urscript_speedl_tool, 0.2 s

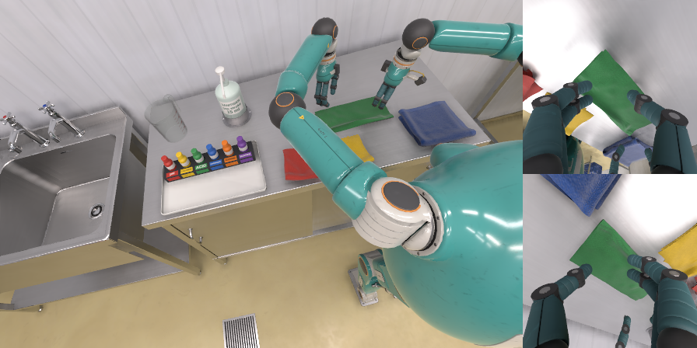R 301 676 666, -13 99 9, -57 0 -82, 50, tips 0 -34 145, 12 33 147, -12 33 147. L 125 676 705, 8 99 -8, 56 2 83, 49, tips 0 34 145, 12 -33 147, -12 -33 146. Base. Camera 1665, -15 85 51, 98 18 0

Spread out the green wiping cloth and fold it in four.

speedl(in_tool([-0.001, 0.034, 0.002, -0.05, -0.06, 0.61]), a=5) # right
rq_move(154) # right
set_thumb([0.000, 0.000, 0.000]) # right
set_index([0.000, 0.000, 0.000]) # right
set_middle([0.000, 0.000, 0.000]) # right
speedl(in_tool([0.001, 0.036, -0.001, 0.11, -0.09, 0.58]), a=5) # left
rq_move(155) # left
set_thumb([0.000, 0.000, 0.000]) # left
set_index([0.000, 0.000, 0.000]) # left
set_middle([0.000, 0.000, 0.000]) # left
set_base([0.000, 0.000, 0.00])
